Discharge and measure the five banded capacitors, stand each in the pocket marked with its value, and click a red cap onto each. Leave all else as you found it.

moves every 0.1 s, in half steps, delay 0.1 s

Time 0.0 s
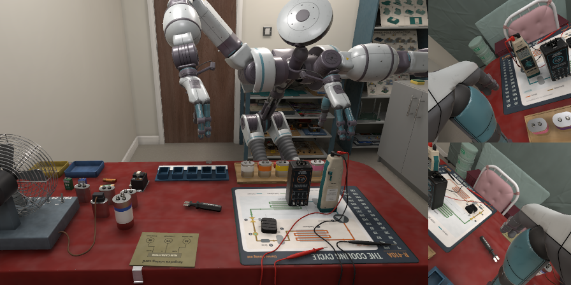C523 R490587491500600500527500404119t521486652i530630654m506630655e469474613 L613596510501600500473500596119t522514652i530370654m506370654e719544553

hold
R500498500 L500496500
R500490500e512482496 L500490500e499516496
R500480500e520464493 L500480500e499524496
R501470502e520454493 L501472502e498520497
R501462502e518450494 L501464502e496506498
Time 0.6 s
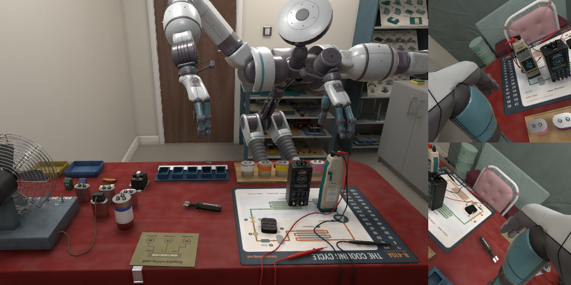C523 R490585491500600500526500404119t521486652i530630654m506630655e471471612 L613594510501600500473500596119t522514652i530370654m506370654e719546553

R498454501e518446497 L498454501e494498499
R498446501e519444498 L498446501e493492500
R500446500499500498500e517444500 L499446498e493488500
R502452499e513448498 L500452500499500498500e494482502
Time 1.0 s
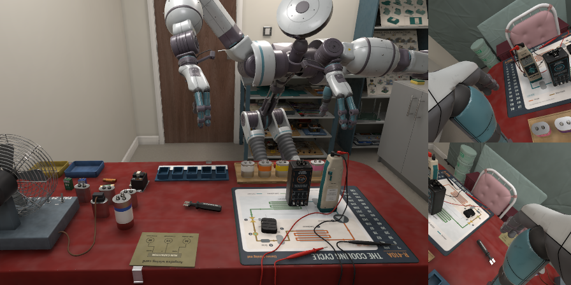C523 R490576491500600500527500404119t521486652i530630654m506630655e474461612 L613585511500600500473501596119t522514652i530370654m506370654e718546553

R500458500e509452496 L500458500e495478504
R500458500e508452497 L500458500e495478504
R499454498e509450498 L499456498e495476504
R500452500e509450498 L500454500e495474504
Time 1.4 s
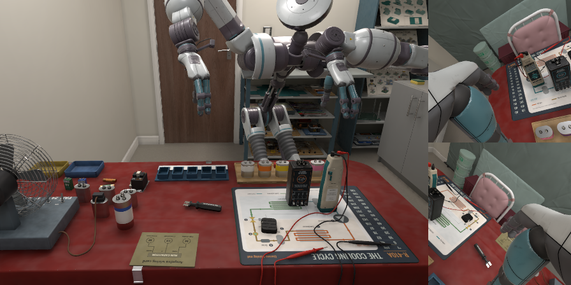C523 R490567491501600499526499404119t521486652i530630654m506630655e477450611 L613575510501600499473501596119t522514652i530370654m506370654e717542554

R500450500e510450500 L500452500e496472505
R500454500e507452500 L500454500e496472505
R500458500e504454499 L500456500e496470505
R500456500e503454500 L500454500e496470505
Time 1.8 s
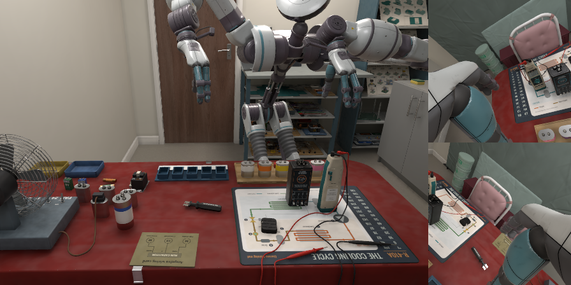C523 R490557491501600499526499404119t521486652i530630654m506630655e479440611 L613565510501600499473501596119t522514652i530370654m506370654e716536554

R500454500e501454502 L500454500e498468507
R500452500e502452503 L500454500498500501500e496468508
R500454500e501454502 L500454500e496468508
R500454500498500501500e501454502 L500456500e496468508
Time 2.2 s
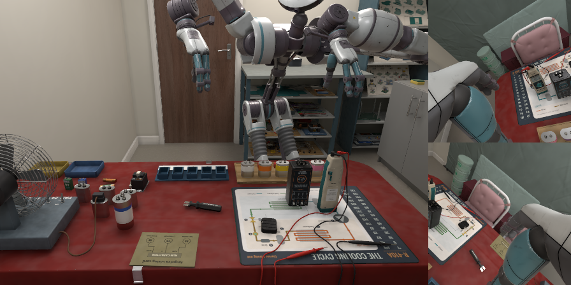C523 R490549491501600499526499404119t521486652i530630654m506630655e479431611 L613557510501600499473501596119t522514652i530370654m506370654e715530556

R500454500e501452502 L500454500e494466509
R500454500e503450500 L498452501e494464509
R500456500e500452497 L498456501e494464512
R501458502e500452497 L500458500499500498500e495464514
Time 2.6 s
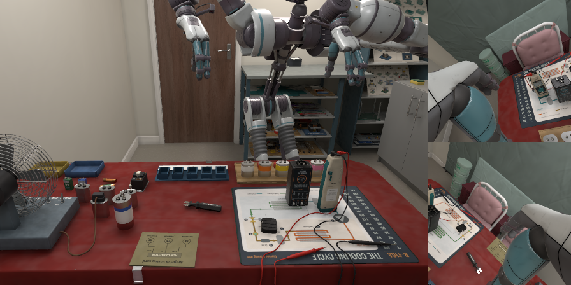C523 R490538491500600498527498404119t521486652i530630654m506630655e479421611 L613546510501600498473502596119t522514652i530370654m506370654e714523557

R501454502499500498500e502450499 L500454500e494462515
R500452500e503448500 L500452500e493462518
R500454500e500450497 L500456503e494464519
R500458500e502450496 L501458502e494466522
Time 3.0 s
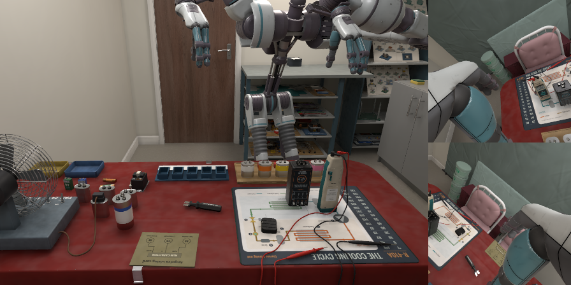C523 R490530491501600498526498404119t521486652i530630654m506630655e480411611 L613538510501600498473502596119t522514652i530370654m506370654e713515560

R500460500e502452496 L500460500e494468525
R500462500e501454494 L499462498e492472526
R500470500501500502500e498458491 L500472500e490478530
R499480498e498466487 L500482500501500502500e491486532
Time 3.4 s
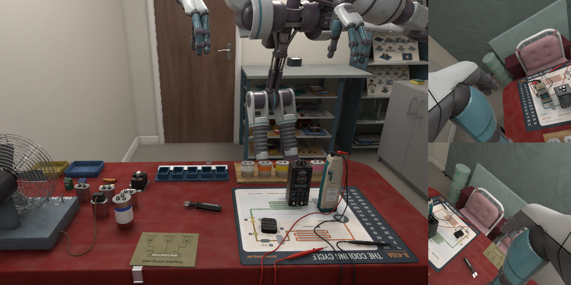C523 R490520491501600498526498404119t521486652i530630654m506630655e480402610 L613529510501600498473502596119t522514652i530370654m506370654e712509565

R500492497503500500500e499480486 Le492504523
R500504497e503492488 L500506497503500500500e492520509
Re502500493 L500510497e494522499
R500498497
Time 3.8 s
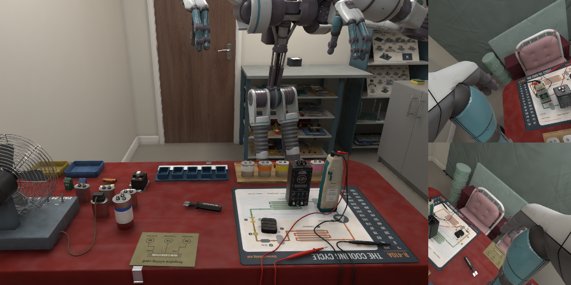C523 R490519491501600500526500404119t521486652i530630654m506630655e480397607 L613527511501600500473500596119t522514652i530370654m506370654e710509570

hold
hold
hold
B501499498
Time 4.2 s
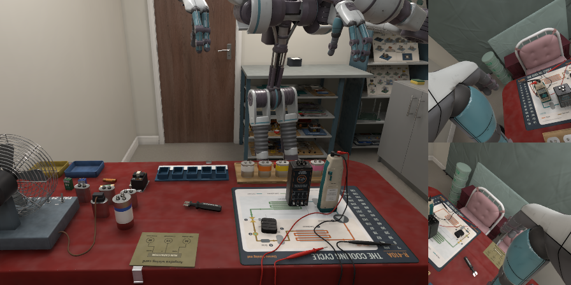C523 R490519491501600500526500404119t521486652i530630654m506630655e480397607 L613528510501600500473500596119t522514652i530370654m506370654e709510569

B507495491
B515488481
B523481470
B530474461
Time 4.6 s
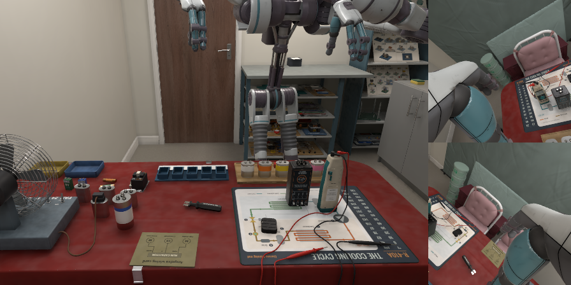C523 R486518492500600499524499403119t521486652i530630654m506630655e478397607 L609527508500600499476501597119t522514652i530370654m506370654e706510564

B537469452
B542464445
B544462441
B545460439
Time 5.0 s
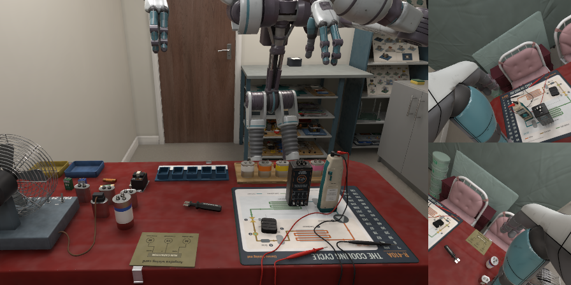C523 R456519489501600500512499401119t521486652i530630654m506630655e464397605 L581528489501600500488501599119t522514652i530370654m506370654e685510533

B545460439
B544461441
B542464445
B537468451
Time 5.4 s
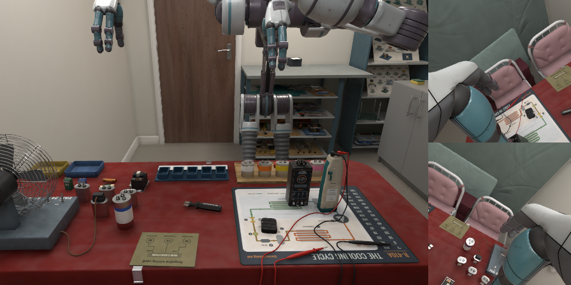C523 R423519492501600499497499400119t521486652i530630654m506630655e445397606 L546527474501600500503500600119t522514652i530370654m506370654e651510498

B531474458
B524480468
B516487478
B508494490
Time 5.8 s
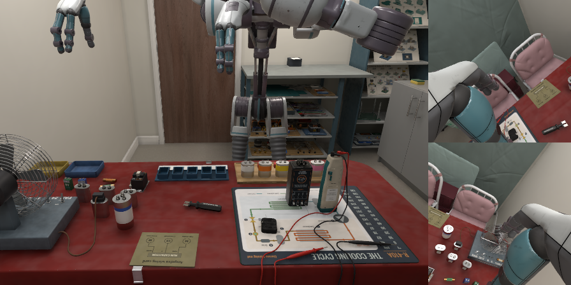C523 R391520499501600499482500402119t521486652i530630654m506630655e432397609 L510528464501600500517500598119t522514652i530370654m506370654e623510476

hold
hold
R506494501
hold
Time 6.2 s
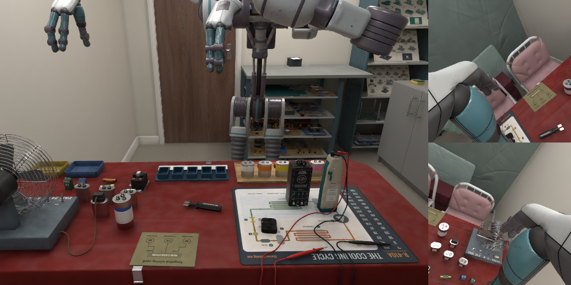C523 R388519501501600499481499402119t521486652i530630654m506630655e431397609 L507527463501600499519501598119t522514652i530370654m506370654e619510473

hold
hold
B504501500
B510503500
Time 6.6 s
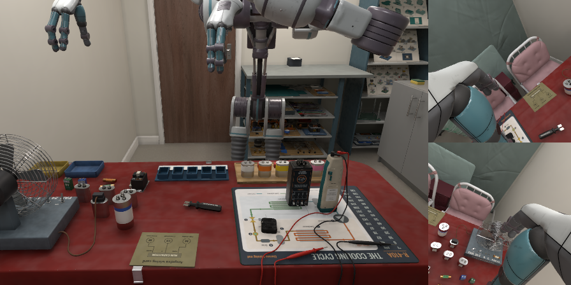C523 R388519501501600499481500402119t521486652i530630654m506630655e431397609 L506528463501600499519501598119t522514652i530370654m506370654e620510473

B513503500
B509502500
hold
hold
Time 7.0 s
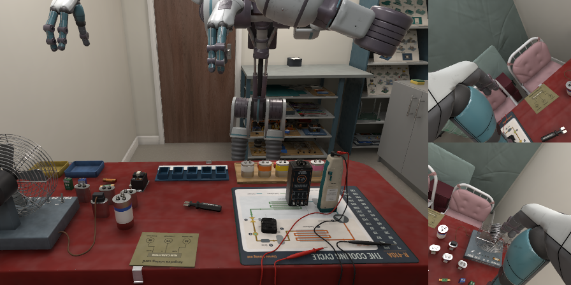C523 R389519497500600499481500402119t521486652i530630654m506630655e431397605 L507528459500600499519501598119t522514652i530370654m506370654e620510469

hold
hold
hold
hold
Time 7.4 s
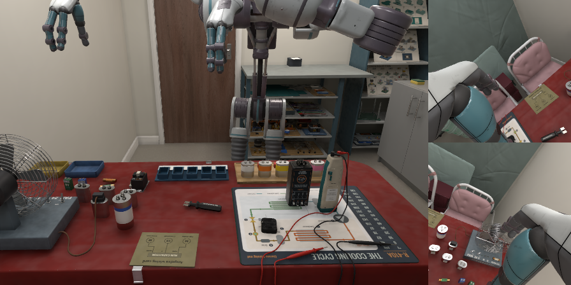C523 R388518498501600499481499402119t521486652i530630654m506630655e431397606 L507527460501600499519501598119t522514652i530370654m506370654e620510469

hold
hold
hold
hold
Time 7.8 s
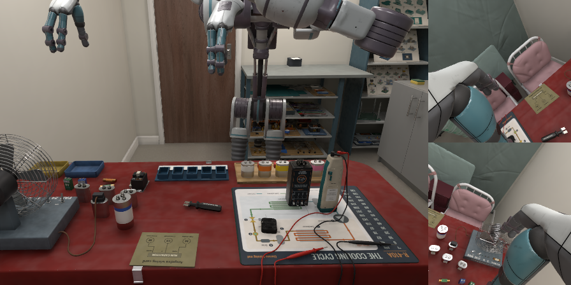C523 R388519496501600500481500402119t521486652i530630654m506630655e431397605 L507528459501600500519500598119t522514652i530370654m506370654e620510469

Li499500500m500502500
Li497500500m500524498
Li495500500m500553482
L500502497i493500499m502565454
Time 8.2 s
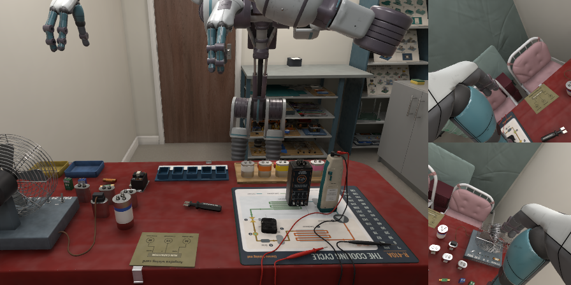C523 R388518498501600499481499402119t521486652i530630654m506630655e431397606 L507527460501600499519501598119t522514652i529370654m506372654e620510469

R500500500 Lm503546449
Lm502520465
hold
Lm500502492
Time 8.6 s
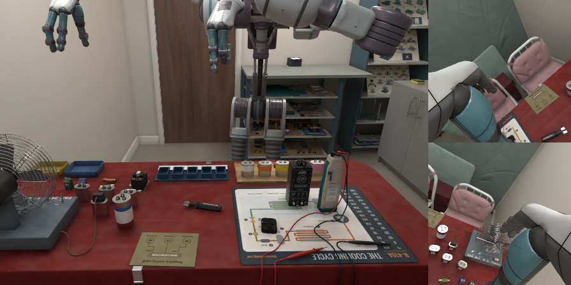C523 R388519497501600499481500402119t521486652i530630654m506630655e431397605 L507527459501600499519501598084t522514652i522374654m508444601e620510469

Lm500500494
Ri499500500m500498500
Ri497500500m500476498
Ri494500500m500446482
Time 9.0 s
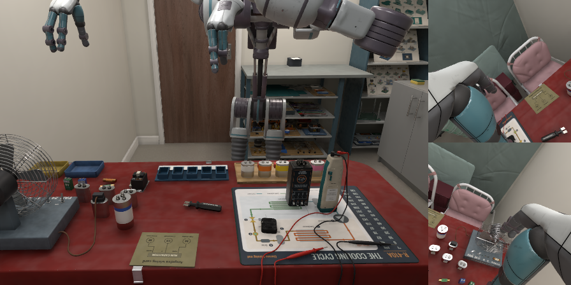C523 R388519497501600499481500402119t521486652i530630654m506630654e431397605 L507528459501600499519501598083t522514652i522374654m508446593e620510469

Ri493500499m502434454
Rm503454449
Rm502481465
hold
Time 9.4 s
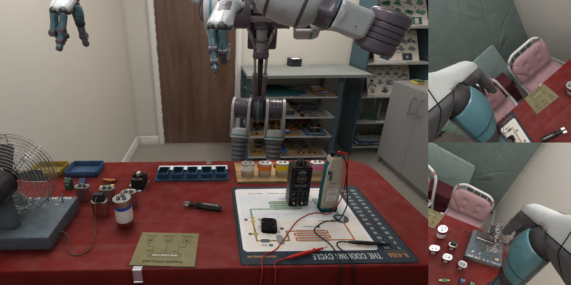C523 R388519497501600499481499402086t521486652i522626654m508559612e431397605 L507527460501600499519501598083t522514652i522374654m508445593e620510469

Rm500498492
Ri500499500m500500494 Li500501500
R505512506t500503501i500496501 L497512500t500497501i500504501e504494499
R509532516500502500500t500507501i500494500 L494534499t500493501i500506500e510486500
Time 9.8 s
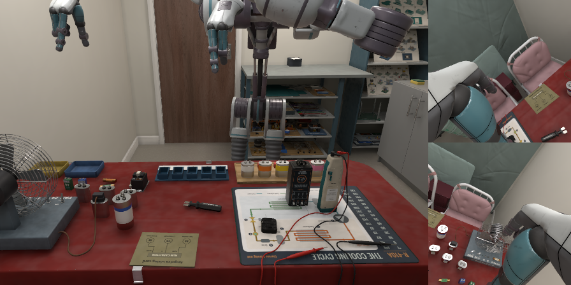C523 R388519497501600499481499402083t521486652i522625654m508554595e431397605 L507528459501600499519501598083t522514652i522375654m508445593e620510469

R515558526500504500500t500510501i499494499 L490562497t500490501i500506499e511500502
R519578536500506500500t500510501i500493499 L486582495t500490501i500507499e508526504
R525596544500506500500t500510500i500492499 L484606495501502502500t499490500i499508499e502552506
R528602547500506500500t500510500i500491500 L481620494t499490500i499509500e500564510
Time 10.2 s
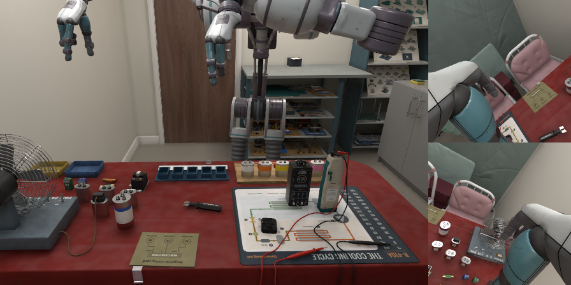C523 R391529502501600499478499402067t522497653i522614655m508555593e428399606 L505538459501600499519500598067t522503653i522386655m508445593e621510470

R529604546500506500500t500510500i500490496 L481628494500502500500t500490500i500510496e498568514
R528602547501506502500t500509499i501490490 L479628496498502501500t500491499i501510490e495566516
R529606548501506502500t500510493i502490485 L480632497t501490494i502510485e496566518
R529606548500506500500t501510487i502492485 L482634496t502490487i503509485e496566518
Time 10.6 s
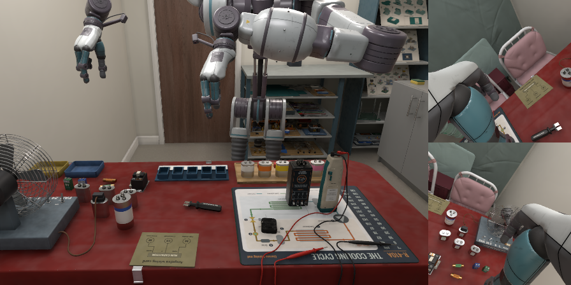C523 R397550511500600499474499403048t522509653i522600650m508555593e419407607 L501563458501600500520500598047t521491653i522400650m508445593e620523472

R530604547500506500500t502510484i502492491 L484632495498502501500t502490483i502508491e496564521
R529606548500508500500t502506487i502491496 L485632496t502493486i501503496e494564522
R528604547500508500500t501507492i501490499 L488632497t500494492i500503499e495564524
R529604548500506500500t500508497i500495500 L490634497t500496497i500504500e494564525
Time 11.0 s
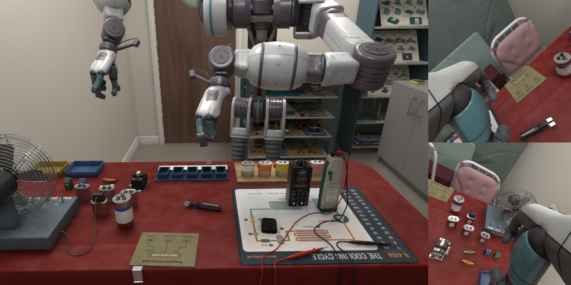C523 R403571521500600499470499405028t524522637i525588635m508555593e407420607 L498590457501600500521500598029t524477636i525410635m508445593e619536476

R528600547501506502500t500510499i501495500 L492632499e493562528
R526592541501506502500 L494630499500502503500t500498500i500502500e493560528
R520574533t500502500i500497500 L497618500t500497500e495564534
R516556525500502500500t500501500 L500606500t500499500i500502500e495562534
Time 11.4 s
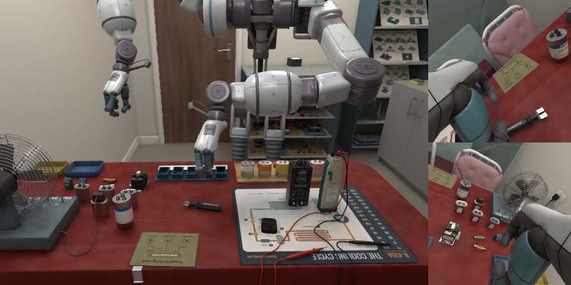C523 R408591530500600500465500406014t524533634i526581635m508555593e396437607 L496616456501600500522500598023t524473633i525414635m508445593e617548481

R511530514500502500500t500502500 L500580500t501496499i501505499m500500498
R506514508 L500558500t500498500i500499500m501500500
Rt500502499i500497499m500500499 L500534500t500498500i500498500m500500501
R500500500t500501500i500500499m500499500 L500514500m500500501
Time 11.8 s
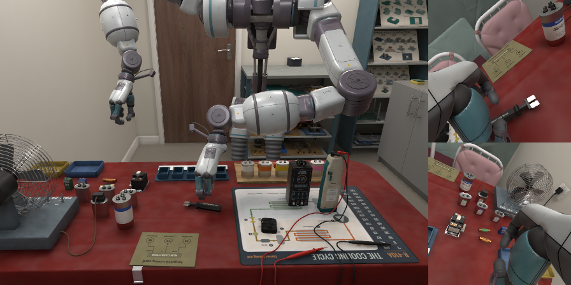C523 R410599534500600500464500407012t524535634i526580635m508555593e392445608 L496634456500600500522500597018t524470633i526417635m508445592e615558486

Rt500501499i500499499
Rt500501500i500501501m500500501
Ri500501501
L500506497
L500524490
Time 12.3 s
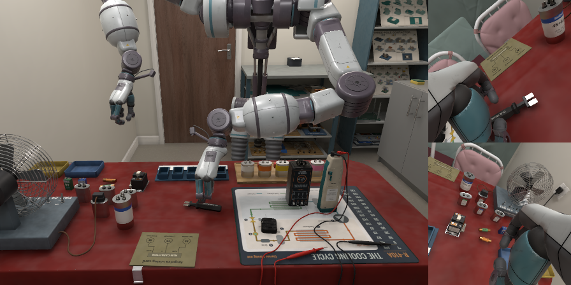C523 R410599534500600500464500407010t524536633i526579635m508554593e392445608 L496636456500600500522500598018t524469633i525414635m508445593e615559487

L500542487
L500550490e489514508
L499542496
L500524500
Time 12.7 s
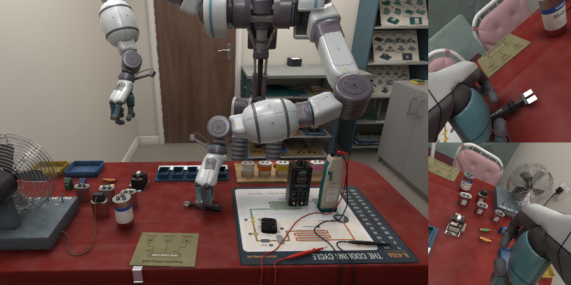C523 R410599534500600500464500407010t524537633i526580635m508554593e392445608 L496641454500600500522500598018t524469633i525414635m508445593e614561489

L501510502
hold
hold
hold
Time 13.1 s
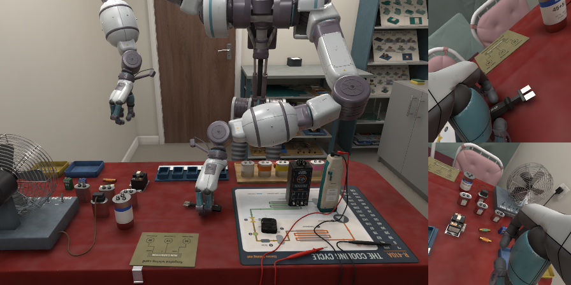C523 R410599534500600500464500407010t524537633i526580635m508554593e392445608 L495646454500600500522500598018t524469633i525414635m508445593e614562489

L500504500
L500508500
L500512500
L500512500
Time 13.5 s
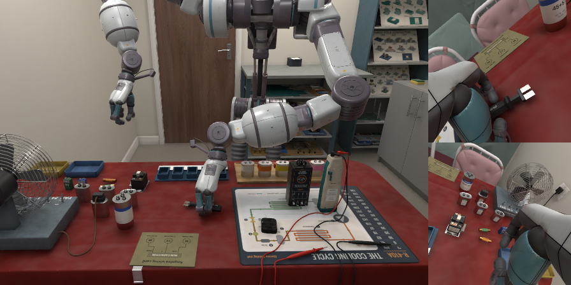C523 R410599534500600500464500407010t524537633i526580635m508554593e392445608 L495647454500600500522500598018t524469633i526415635m508445593e613563490

L501498502
hold
Li499499501
L499500498
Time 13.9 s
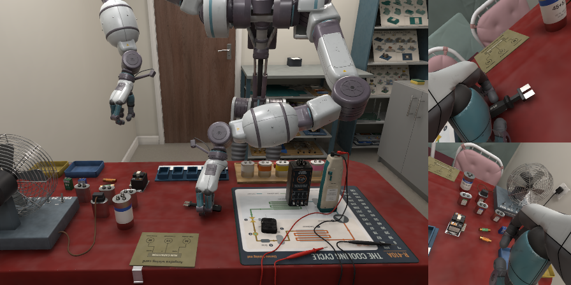C523 R410599534500600500464500407010t524537633i526580635m508554593e392445608 L496647454500600500522500598018t524469633i526414635m508445593e614563490

hold
hold
L500494500
L500490500
hold
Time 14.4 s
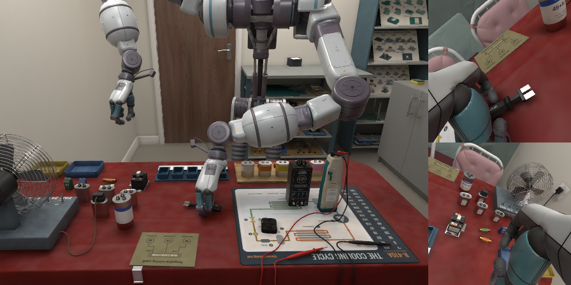C523 R410599534500600500464500407010t524537633i526580635m508554593e392445608 L496646454500600500522500598019t524469633i525414635m508445593e614563490

Li500501500
L500500500
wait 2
Lt500497500i500504500
Lt500495500i500505500
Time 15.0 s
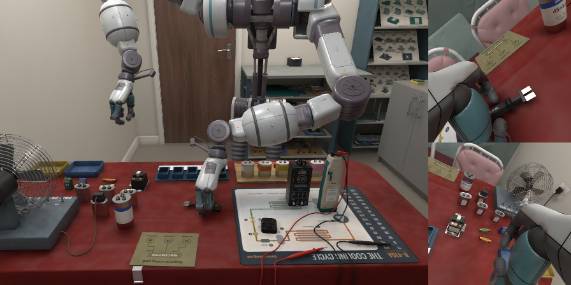C523 R410599534500600500464500407010t524537633i526580635m508554593e392445608 L496645454500600500522500598019t524469633i525415635m508445593e614563489

Li501505500
Li501505500
Li501505500
Lt500498500i500505500
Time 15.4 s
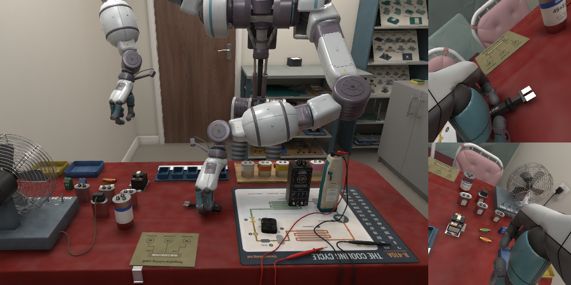C523 R410599534500600500464500407010t524537633i526580635m508554593e392445608 L496645454500600500522500598011t524464633i526421635m508445593e614563489

Lt500497500i500505500
Lt500497500i500505500
Lt500501499i500501499
Lt501498499i501503498m500500498
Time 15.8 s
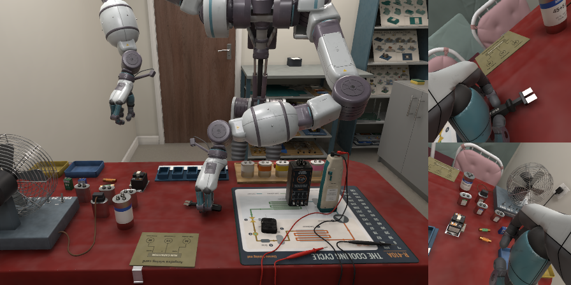C523 R410599534500600500464500407010t524537633i526580635m508554593e392445608 L495645454500600500522500598007t524463634i526425636m508445593e614563489

Lm500500496
Lt500497499
Lt500496499i500504499m500500496
Lm500500497
